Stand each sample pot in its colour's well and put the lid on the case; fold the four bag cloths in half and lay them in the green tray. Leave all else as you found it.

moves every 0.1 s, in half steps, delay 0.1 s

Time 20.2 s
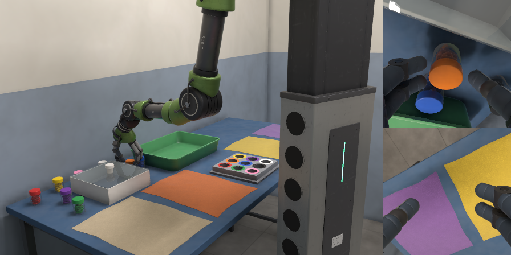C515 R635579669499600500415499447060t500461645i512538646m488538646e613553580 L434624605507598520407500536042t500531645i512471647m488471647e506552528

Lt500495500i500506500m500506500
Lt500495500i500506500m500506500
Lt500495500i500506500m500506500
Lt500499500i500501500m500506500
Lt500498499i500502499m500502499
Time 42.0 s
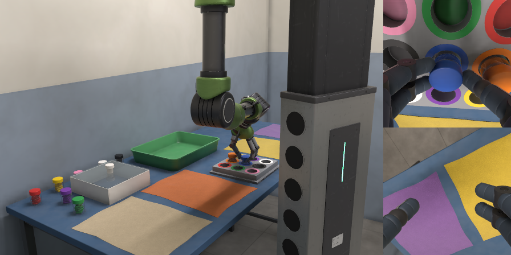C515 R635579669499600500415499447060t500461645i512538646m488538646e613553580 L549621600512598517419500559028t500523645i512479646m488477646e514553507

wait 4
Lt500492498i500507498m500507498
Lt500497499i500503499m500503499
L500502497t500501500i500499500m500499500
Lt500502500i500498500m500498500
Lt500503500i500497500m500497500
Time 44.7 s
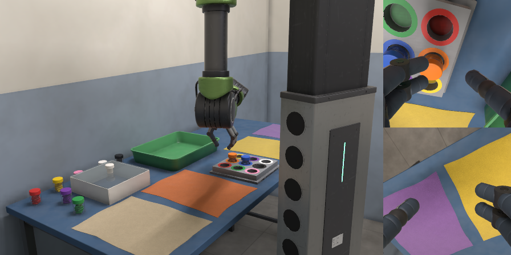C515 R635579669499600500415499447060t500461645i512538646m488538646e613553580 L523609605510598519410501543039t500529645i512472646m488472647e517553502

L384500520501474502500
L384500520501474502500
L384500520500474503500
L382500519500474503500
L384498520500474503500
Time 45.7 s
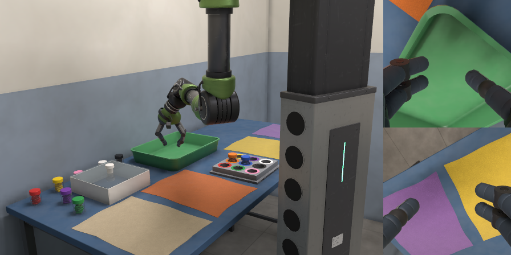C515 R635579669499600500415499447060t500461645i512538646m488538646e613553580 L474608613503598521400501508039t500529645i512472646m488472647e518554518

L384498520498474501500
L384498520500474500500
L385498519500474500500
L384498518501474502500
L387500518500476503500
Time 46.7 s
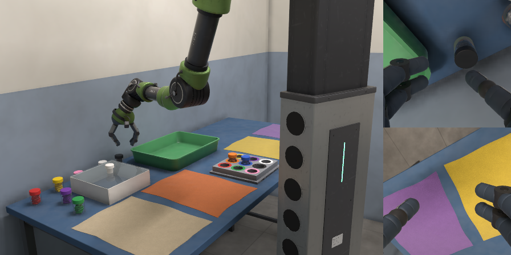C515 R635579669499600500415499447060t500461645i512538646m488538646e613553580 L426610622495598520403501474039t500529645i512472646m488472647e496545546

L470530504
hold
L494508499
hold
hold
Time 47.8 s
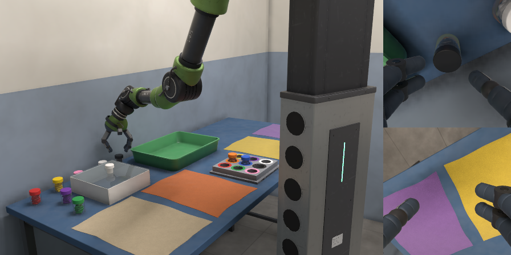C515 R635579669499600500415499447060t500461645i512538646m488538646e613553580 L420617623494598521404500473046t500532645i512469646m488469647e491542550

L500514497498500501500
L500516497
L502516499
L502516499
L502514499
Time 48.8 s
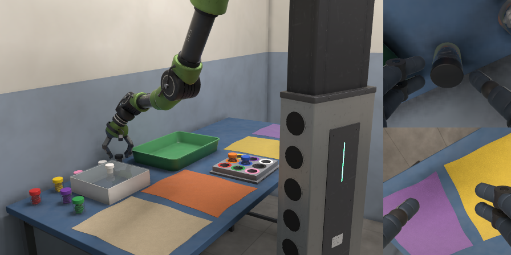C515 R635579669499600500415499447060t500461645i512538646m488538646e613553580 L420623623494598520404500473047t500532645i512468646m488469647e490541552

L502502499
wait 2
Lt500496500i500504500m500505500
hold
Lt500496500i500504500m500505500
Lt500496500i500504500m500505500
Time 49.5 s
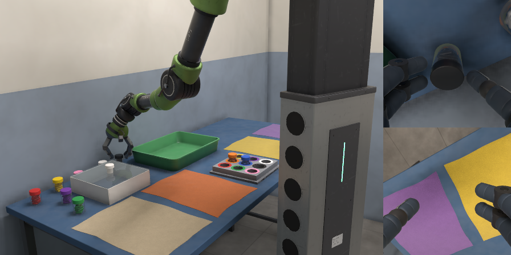C515 R635579669499600500415499447060t500461645i512538646m488538646e613553579 L420624623494598520404500473040t500529645i512471646m488472647e490541552

Lt500496500i500504500m500505500
Lt500496500i500504500m500505500
Lt500496500i500504500m500505500
Lt500501500i500504500m500500499
Li500504500m500500499
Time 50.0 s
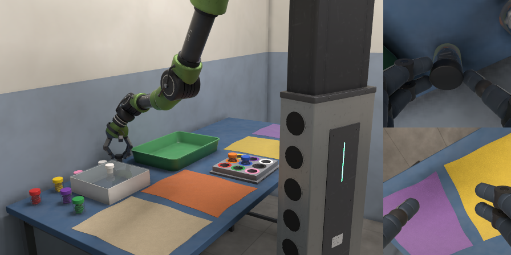C515 R635579669499600500415499447060t500461645i512538646m488538646e613553580 L420624623494598520404500473031t500525645i512477646m488477647e490541552

Li500504500
Lt500497499i500499500m500501500
Lt500493498i500501499m500504499
Lt500494499
Lt500495499i500504499
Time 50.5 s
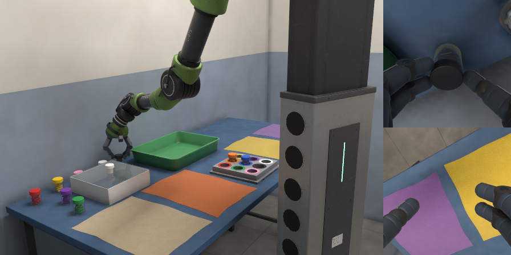C515 R635579669499600500415499447060t500461645i512538646m488538646e613553580 L420624623494598520404500473030t500524645i512478646m488477646e490541552

Lt500495499i500505499m500506499
Lt500494499i500506499
hold
Lt500493499m500506499
Lt500493498
Lt500492498
Li500506498m500507498
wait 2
L499484498
L499462498
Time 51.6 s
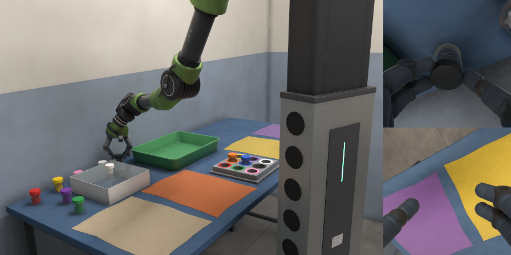C515 R635579669499600500415499447060t500461645i512538646m488538646e613553580 L420623623494598520404500473029t500524645i512479646m488478646e490541552

L502434499t500491498m500508498
L506418498i500507498
L516414495499502498500t500491497
L535424490499506498500
L564450485499512498500
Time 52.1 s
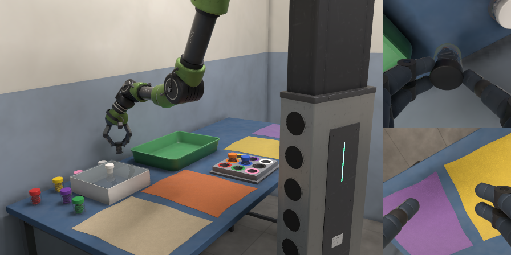C515 R635579669499600500415499447060t500461645i512538646m488538646e613553580 L421608623494598520404500473028t500524645i512479646m488478646e493543549

L591474479500518500500i500508498m500509497
L607492474500520500500
L613498472500522500500
L614500474500522500500
L614500474499522498500
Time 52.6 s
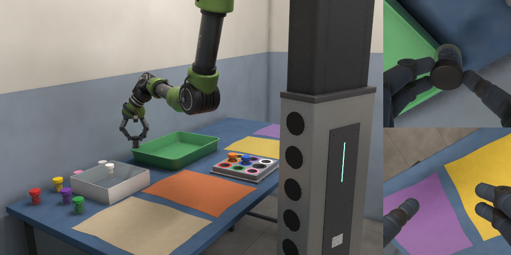C515 R635579669499600500415499447060t500461645i512538646m488538646e613553580 L442603618497598520401499487028t500524645i512479646m488479646e505550537

L614500474499520498500
L613500472500520497500
L613500472502522499500
L614500474502522499500
L614500474500522500500
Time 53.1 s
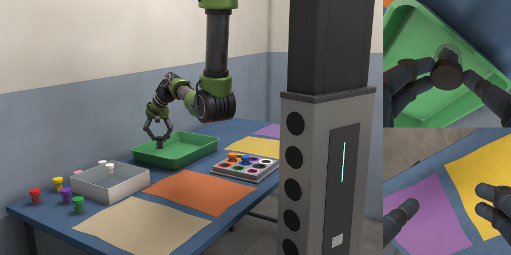C515 R635579669499600500415499447060t500461645i512538646m488538646e613553580 L470602612500598521400499504028t500524645i512479646m488479646e517553519

L614500474499522498500
L613500475499522498500
L613500475500522497500
L613500472500522497500
L613500472500522497500
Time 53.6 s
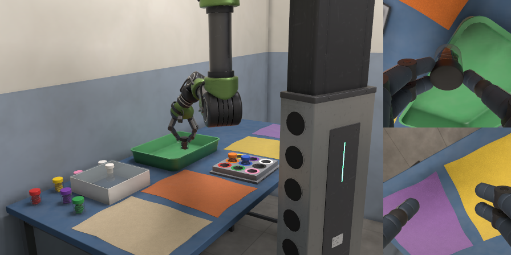C515 R635579669499600500415499447060t500461645i512538646m488538646e613553580 L495602607504598520402499521028t500524645i512479646m488479646e520553506

L614500474500522500500
L613500475500522500500
L614500474499522498500
L614500474500522497500
L615500475500522497500
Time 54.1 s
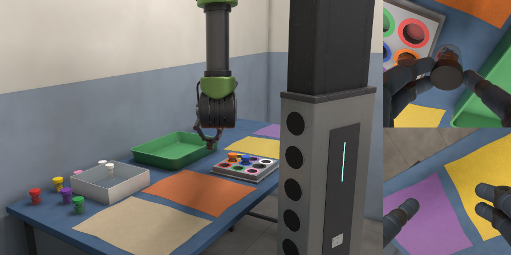C515 R635579669499600500415499447060t500461645i512538646m488538646e613553580 L517601601506598519406499535028t500524645i512479646m488479646e517552500

L613500475500520497500
L614500476499520498500
L614500474499522498500
L615502475499522498500
L611504476500522497500
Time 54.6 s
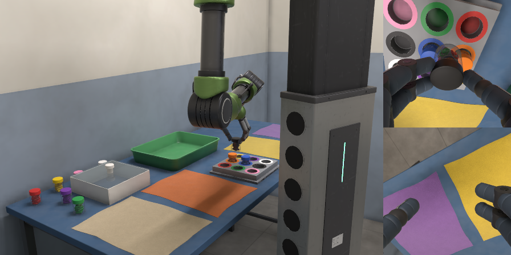C515 R635579669499600500415499447060t500461645i512538646m488538646e613553580 L542601596509598518413499550028t500524645i512479646m488479646e512552501

L596518480500518497500
L573534483499512498500
L550548489499508498500
L531556494
L518552496
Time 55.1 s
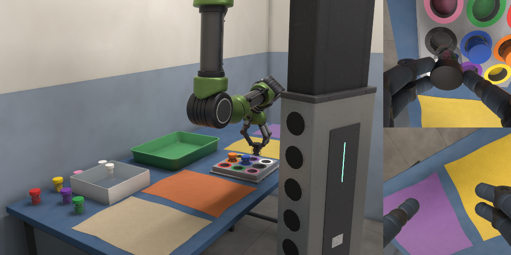C515 R635579669499600500415499447060t500461645i512538646m488538646e613553580 L560607592511598517419499559028t500524645i512479646m488479646e512553507

L510542497
L506526498
hold
hold
L499502498
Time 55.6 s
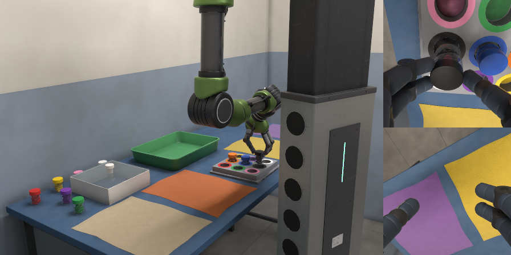C515 R635579669499600500415499447060t500461645i512538646m488538646e613553580 L561614592512598516419500559028t500524645i512479646m488479646e512553508

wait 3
L500504497
L500508497
L500510497
L500512497
L500512497
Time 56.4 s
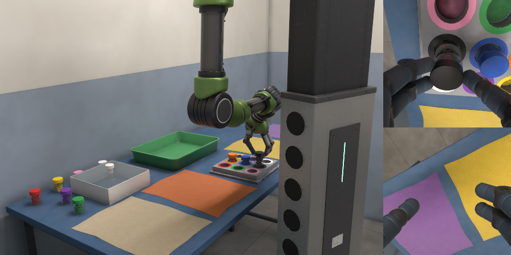C515 R635579669499600500415499447060t500461645i512538646m488538646e613553580 L561615591512598516419500559028t500524645i512479646m488479646e512553508

L502514499
L502514499
L500514500
L500514500
L500514500
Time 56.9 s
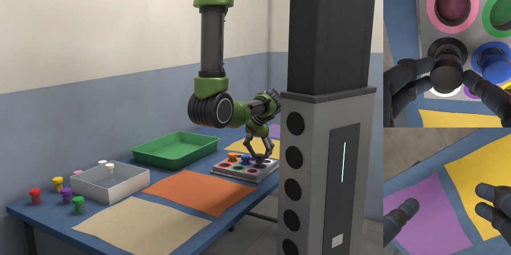C515 R635579669499600500415499447060t500461645i512538646m488538646e613553580 L562618591512598516419500559028t500524645i512479646m488479646e512553508

L499512498
L499512498
L499514498
L502514499
L502512499
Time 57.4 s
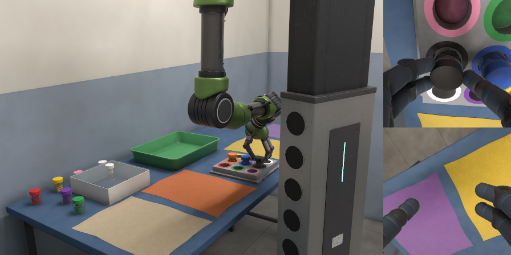C515 R635579669499600500415499447060t500461645i512538646m488538646e613553580 L561620591512598516419500559028t500524645i512479646m488479646e513553508

L502510499
L499508498
L499508498
hold
L500502500
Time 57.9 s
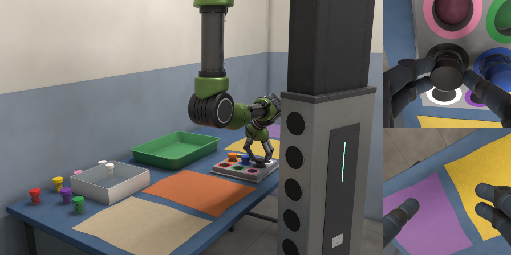C515 R635579669499600500415499447060t500461645i512538646m488538646e613553580 L562621591512598516419500559028t500524645i512480646m488479646e513553508

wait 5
Lt500491498i500507498
L499502498t500496499i500503499m500504499
Lt500501500i500499500m500499500
Lt500501500i500498500m500498500
Lt500503500i500497500m500497500
Lt500503500i500497500m500497500
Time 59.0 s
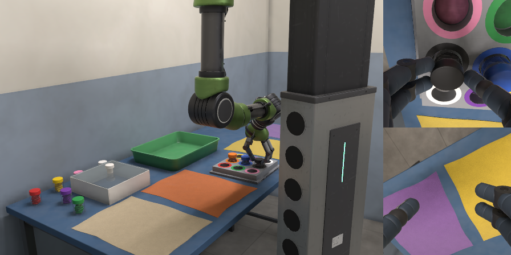C515 R635579669499600500415499447060t500461645i512538646m488538646e613553580 L561621591512598516419500559032t500526645i512478646m488477646e513553508

hold
Lt500501500i500496500m500497500
hold
hold
hold
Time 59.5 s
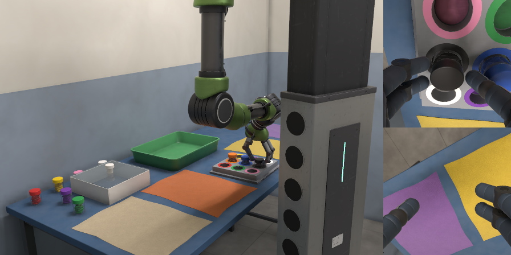C515 R635579669499600500415499447060t500461645i512538646m488538646e613553580 L561621591512598516419500559039t500529645i512473646m488473646e513553508

Lm500499500
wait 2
L502484499
L499466498
L493444498500498497500
L482436499500494497500
L454446503500486500500
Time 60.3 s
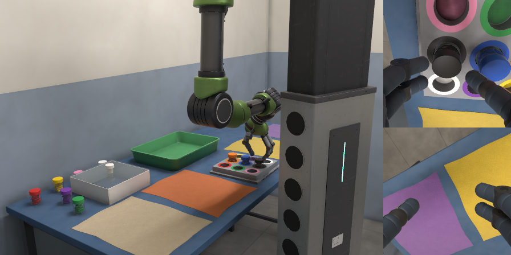C515 R635579669499600500415499447060t500461645i512538646m488538646e613553580 L561614591513598517419500559039t500529645i512473646m488472646e512553507

L425466505500480500500
L404484507500474500500
L391494507500470500500
L387498508501468502500
L385500506500468503500
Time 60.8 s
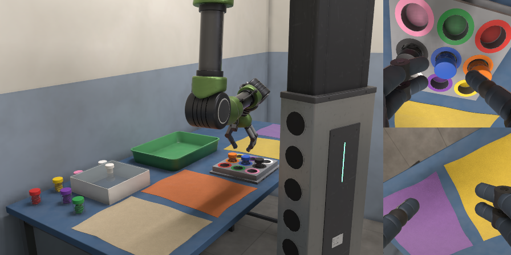C515 R635579669499600500415499447060t500461645i512538646m488538646e613553580 L540608593510598519409501542039t500529645i512473646m488472646e511552499

L387500508501468502500
L387500508501468502500
L387502508501468502500
L387502508500468503500
L387500508500468503500
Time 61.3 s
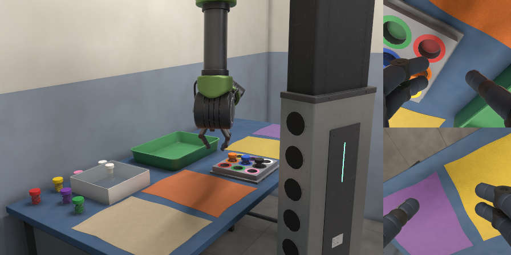C515 R635579669499600500415499447060t500461645i512538646m488538646e613553580 L518608595506598520402501521039t500529645i512473646m488472646e514551495

L385500509500468503500
L385500509501468502500
L385500509501468502500
L385500509500468503500
L385500509500468503500
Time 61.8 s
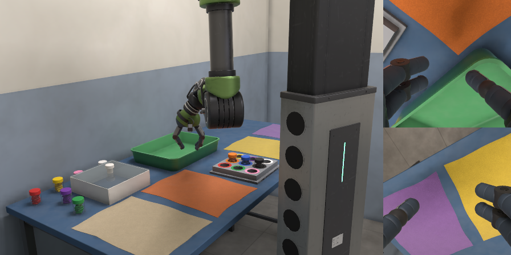C515 R635579669499600500415499447060t500461645i512538646m488538646e613553580 L490607597500598521400501495039t500529645i512473646m488472646e521553501

L385500509500468503500
L385500509500468503500
L385500509500468503500
L385500509501468502500
L387500508501468502500
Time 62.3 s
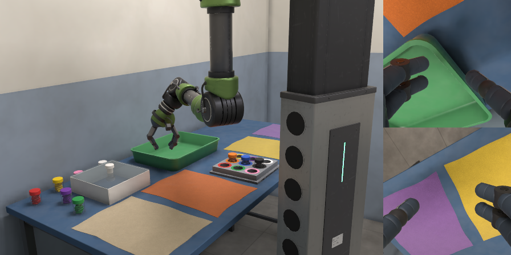C515 R635579669499600500415499447060t500461645i512538646m488538646e613553580 L465607599495598520404501471039t500529645i512473646m488472646e519554514

L387498508501468502500
L387498508498468501500
L385498509498468501500
L385498509498470501500
L387500508500470503500
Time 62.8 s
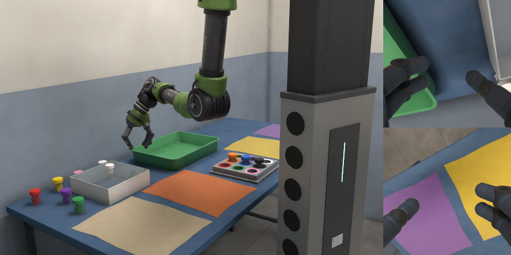C515 R635579669499600500415499447060t500461645i512538646m488538646e613553580 L439606602490598518414501449039t500529645i512473646m488472646e509552529

L388500507501470502500
L391502507501470502500
L399510508500474500500
L414520507498480501500
L433532505
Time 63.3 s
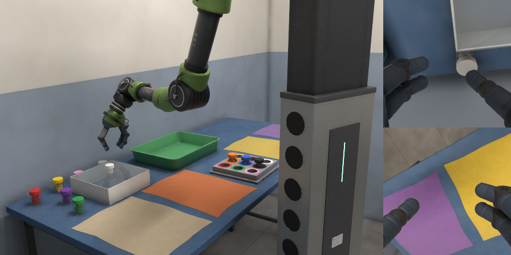C515 R635579669499600500415499447060t500461645i512538646m488538646e613553580 L418607603487598516425501434039t500529645i512473646m488472646e497547540

L448540502501494502500
L464538500501498502500
L474532500
hold
L494510499
